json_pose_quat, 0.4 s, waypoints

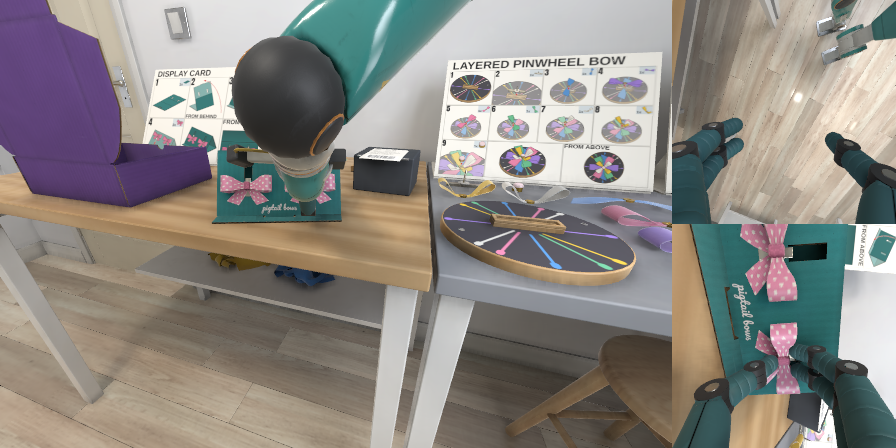R 557 -161 54, 81 -31 -49, 45 -19 87, 11, tips 0 -14 145, 12 13 147, -12 14 147. L 386 222 137, 7 -3 -100, -94 33 -7, 85, tips 0 52 145, 12 -50 146, -12 -50 147. Base. Head -24 25. Camera 181 -38 169, 83 -37 -43, -41 -91 0
{"right": {"position": [0.557, -0.161, 0.054], "rotation": [0.414, 0.715, 0.483, 0.289], "gripper": 0.011, "thumb": [0.000, -0.014, 0.145], "index": [0.012, 0.013, 0.147], "middle": [-0.012, 0.014, 0.147]}, "left": {"position": [0.386, 0.222, 0.137], "rotation": [0.019, -0.577, 0.816, -0.031], "gripper": 0.085, "thumb": [0.000, 0.052, 0.145], "index": [0.012, -0.050, 0.146], "middle": [-0.012, -0.050, 0.147]}, "base": [0.000, 0.000, 0.000], "head": [-0.421, 0.440]}

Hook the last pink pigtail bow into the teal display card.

{"right": {"rotation": [0.415, 0.715, 0.483, 0.289], "gripper": 0.018, "thumb": [0.000, -0.019, 0.145], "index": [0.012, 0.017, 0.147], "middle": [-0.012, 0.018, 0.147]}, "left": {"gripper": 0.086, "index": [0.012, -0.051, 0.146]}}
